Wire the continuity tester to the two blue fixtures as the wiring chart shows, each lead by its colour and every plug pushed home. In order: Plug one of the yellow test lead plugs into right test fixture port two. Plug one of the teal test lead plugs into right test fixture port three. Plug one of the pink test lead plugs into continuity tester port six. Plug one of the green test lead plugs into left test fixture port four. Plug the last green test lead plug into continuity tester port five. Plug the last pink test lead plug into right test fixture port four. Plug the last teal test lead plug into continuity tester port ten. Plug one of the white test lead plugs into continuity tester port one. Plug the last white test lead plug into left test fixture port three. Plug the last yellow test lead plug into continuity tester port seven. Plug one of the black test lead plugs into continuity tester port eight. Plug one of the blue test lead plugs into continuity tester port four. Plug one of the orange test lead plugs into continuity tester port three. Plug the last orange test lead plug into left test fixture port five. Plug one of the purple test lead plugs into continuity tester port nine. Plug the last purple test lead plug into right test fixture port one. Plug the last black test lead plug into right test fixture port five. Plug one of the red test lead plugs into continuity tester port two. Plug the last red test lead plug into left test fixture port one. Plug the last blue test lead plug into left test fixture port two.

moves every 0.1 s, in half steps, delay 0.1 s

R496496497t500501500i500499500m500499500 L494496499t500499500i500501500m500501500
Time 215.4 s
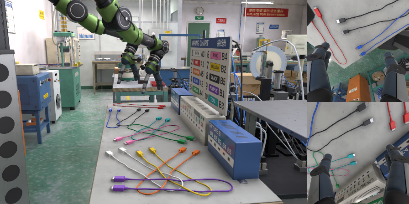C512 R500559597500600500561500579126t500425646i512574647m488574647e460473547 L467548611500600500439500421126t500575645i512426647m488426647e403460593

R496498497498498502500t500509500i500491500m500491500 Lt500491500i500509500m500509500
R495498495495494507500t500512500i500488500m500488500 Lt500488500i500512500m500512500
R492500489494476511500t500511500i500489500m500489500 Lt500489500i500511500m500511500
R485506479496452516500t500510499i500490499m500490499 Lt500489500i500511500m500511500
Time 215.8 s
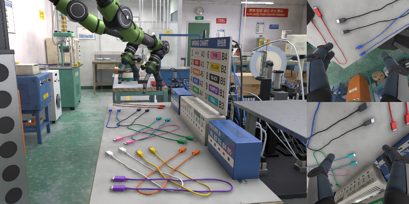C512 R499560597498600498560503580111t500435646i512563647m488563647e461472548 L467548611500600500439500421112t500565646i512436647m488436647e404460593

R482512471497426518500t500511500i500489500m500489500 Lt500489500i500511500m500511500
R481516467499410518500t500511500i500489500m500489500 Lt500489500i500511500m500511500
R480518460504402513500t500512500i500488500m500488500 Lt500489500i500511500m500511500
R475520452507400505500t500511500i500489500m500489500 Lt500489500i500511500m500511500
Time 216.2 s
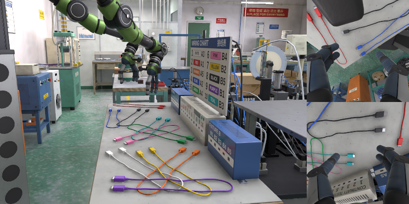C512 R497562593489599495517507598082t500450646i512549647m488549647e459472549 L467548611500600500439500421083t500551646i512450647m488450647e404460593

R471516451508416499500t500511500i500489500m500489500 Lt500489500i500511500m500511500
R478508462505444497500t500511500i500488500m500488500 Lt500489500i500511500m500511500
R485502477t500512500i500488500m500488500 Lt500489500i500512500m500512500
Rt500512500i500488500m500488500 Lt500488500i500512500m500512500
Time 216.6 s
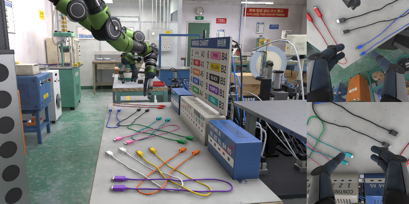C512 R494565587491599495482503598058t500461646i512537647m488537647e450484539 L467548611500600500439500421060t500539646i512462647m488462647e404460593

Rt500512500i500488500m500488500 L496498499t500488500i500512500m500512500
Rt500504499i500497499m500497499 Lt500496499i500503499m500503499
Rt500514496i500489497m500489497 Lt500487496i500511497m500511497
Rt500503499i500498499m500498499 Lt500497500i500503500m500503500
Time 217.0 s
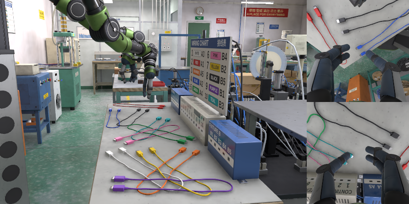C512 R494565586491599494479504598033t500475645i512525646m488525646e448485537 L467548611500600500439500421035t500526645i512474646m488474646e404459593

Rt500512497i500490498m500490498 Lt500488497i500509498m500509498
Rt500498502i500500502m500500502 Lt500501501i500500501m500500501
Rt500505499i500496500m500496500 Lt500494498i500505499m500505499
R496496499t500495502i500503501m500503501 Lt500504502i500498501m500498501
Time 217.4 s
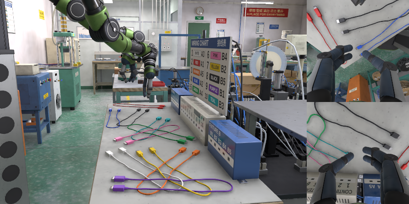C512 R494565586492599494479504598022t500481644i512520646m488520646e448485537 L467548611500600500439500421023t500520644i512479646m488479646e404459593

Li500499501m500499501
R494496497
hold
hold
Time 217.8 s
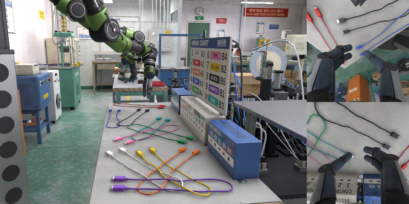C512 R494565586492599495479504598027t500477645i512522646m488522646e448485537 L467548611500600500439500421027t500522645i512478646m488478646e404459593

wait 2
R498498500
L494500501500502498500
L491508505501504496500
L486518510501510492500
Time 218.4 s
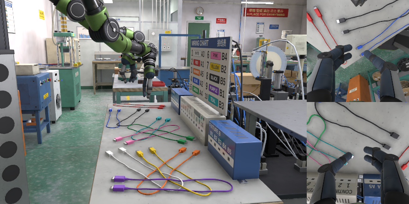C512 R493565586492599494479504598028t500477645i512522646m488522646e448485537 L467549611500600500438500421027t500523645i512478647m488478647e404459593

L479528515502516488500
L473538520504522484500
L466546523505528481500
L458554526505534479500
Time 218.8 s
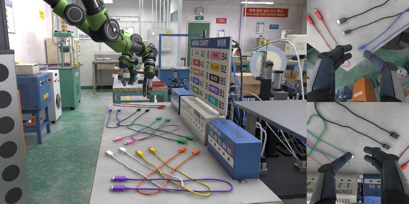C512 R494565586491599494479504598028t500477645i512522646m488522646e448485537 L465554614507600501432505427027t500523645i512478647m488478647e400464593

L449558529508538477500
L437560529508544477500
L425560525510550477500
L410558520510556477500
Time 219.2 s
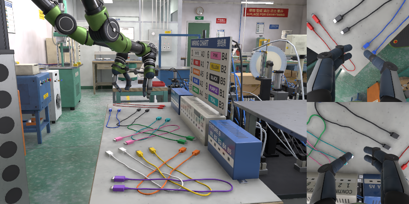C512 R493565586491599494479504598028t500477645i512522646m488522646e448485537 L457563618519598501419517444027t500523645i512478647m488478647e389476590

L397554514511560479500
L381546508511562483500
L368538500512566488500
L358528492511568492500
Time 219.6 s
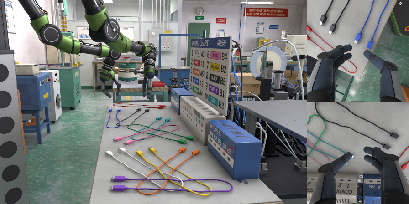C512 R493565586491599494479504598028t500477645i512522646m488522646e448485537 L441572621530595498408529474027t500523645i512478647m488478647e371489585

L349518485513568496500
L342508478512566502500
L336498473513564506500
L334490474514558512500
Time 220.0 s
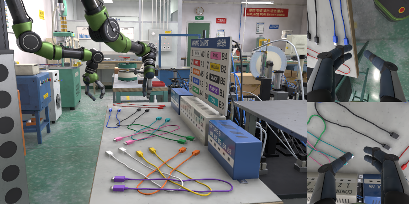C512 R493564586492599494479504598028t500477645i512522646m488522646e448485537 L418575619531595493406532511027t500523645i512478647m488478647e350498574

L332482476515552519500
L335474481517546523500
L343468480516540525500
L357464480514536524500
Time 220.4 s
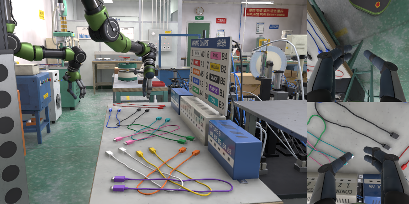C512 R493564586492599494479504598028t500477645i512522646m488522646e448485537 L391572615520598493411521540027t500523646i512478647m488478647e330500561

L372462480512532524500
L389462483511526522500
L407464484509520520500
L427468487507516517500
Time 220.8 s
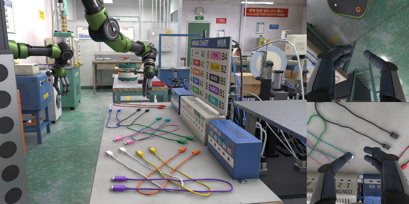C512 R493564586492599494479504598028t500477645i512522646m488522646e448485537 L369565612506600498418506557027t500523645i512478647m488478647e315497547

L447476490504512513500
L467484493
hold
hold
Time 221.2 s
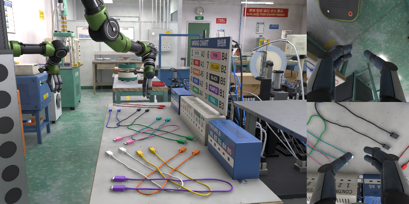C512 R493564586492599494479504598028t500477645i512522646m488522646e448485537 L362562611500600499421501561027t500523646i512478647m488478647e312496544

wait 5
L498498498
hold
hold
hold
L498500498
R497502495502498500500
R492506489502496500500
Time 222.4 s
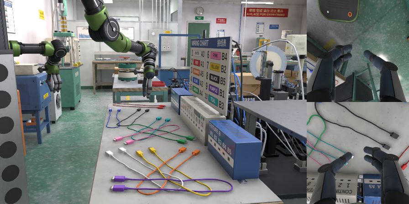C512 R493564586492599494479504598028t500477645i512522646m488522646e448485537 L362562611500600499421500561027t500523646i512478647m488478647e311496543

R483514479504492501500
R474522470504486499500
R464526460506480499500
R455530449506476499500 L498498498
